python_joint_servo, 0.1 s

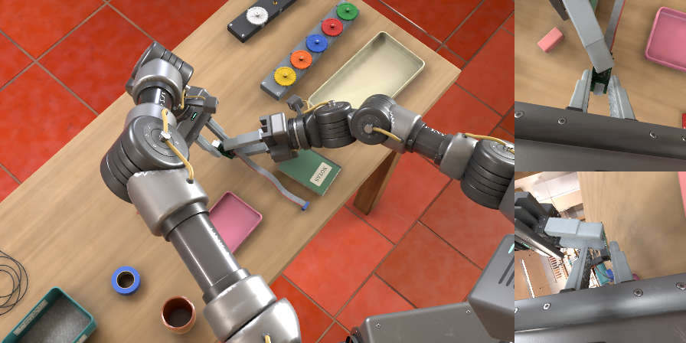R joints 61 -11 -73 47 -31 15 -44, 573 280 54, 5 95 -31, -7 -30 -95, 26. L joints 97 29 -135 58 -49 63 -3, 587 306 48, -28 -52 -80, -76 63 -14, 24. Torso joints 658. Camera -38 358 1314, 40 -9 -91, -15 -99 2
right.servo_j([1.058, -0.195, -1.276, 0.815, -0.539, 0.270, -0.765])
right.gripper.move(0.026)
left.servo_j([1.701, 0.514, -2.364, 1.007, -0.850, 1.098, -0.052])
left.gripper.move(0.024)
torso.move(0.658)

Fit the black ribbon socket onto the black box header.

right.servo_j([1.059, -0.194, -1.275, 0.816, -0.538, 0.269, -0.765])
right.gripper.move(0.025)
left.servo_j([1.701, 0.512, -2.369, 1.006, -0.850, 1.100, -0.055])
left.gripper.move(0.000)
